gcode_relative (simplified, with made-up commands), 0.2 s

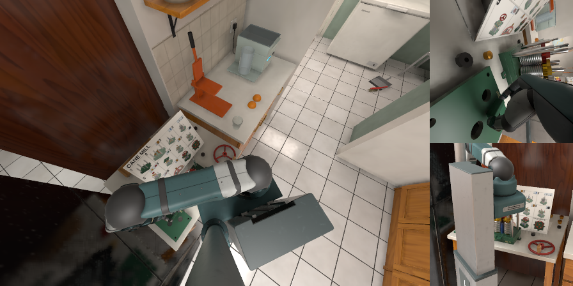R 67 361 42, -48 -20 -85, 57 -81 -13, 25, tips 16 17 124, 15 71 125, 6 43 70. Base. Camera -2 151 929, 41 -15 -90, -35 -94 0

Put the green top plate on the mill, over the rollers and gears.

G91 G1 X0.0 Y0.0 Z0.0 A0.0 B0.0 C0.0 S9.6
M100 (thumb) 0.2 4.0 -1.0
M100 (index) 0.5 -3.4 -1.2
M100 (middle) 0.0 0.0 -1.0
